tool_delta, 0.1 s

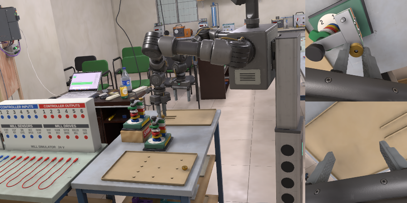R 126 595 2065, 0 100 0, -82 0 58, 86. L -15 581 1750, 0 100 0, 80 0 60, 25. Base. Camera 746, -3 27 96, 99 12 0

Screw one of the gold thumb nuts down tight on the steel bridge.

R500500500 L500499501500500552485 B500500500
